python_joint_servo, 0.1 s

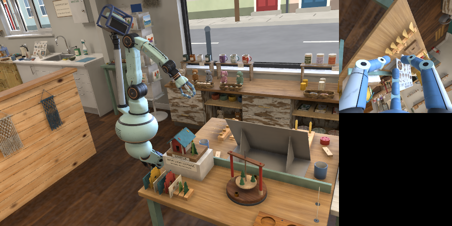R joints 62 -8 133 26 18 -32, 214 -376 263, 31 -48 -82, 54 -62 57, 28, tips 0 -22 146, 19 11 147, -19 11 147. Torso joints 282. Base. Camera -794 -1880 987, 43 80 -42, 84 -53 -14
arm.servo_j([1.084, -0.146, 2.326, 0.455, 0.316, -0.560])
arm.gripper.move(0.028)
arm.move_thumb(0.000, -0.022, 0.146)
arm.move_index(0.019, 0.011, 0.147)
arm.move_middle(-0.019, 0.011, 0.147)
torso.move(0.282)
base.move(0.000, 0.000, 0.000)

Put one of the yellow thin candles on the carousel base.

arm.servo_j([1.080, -0.144, 2.325, 0.442, 0.312, -0.545])
arm.move_thumb(0.000, -0.022, 0.147)
base.move(0.057, 0.024, -0.104)
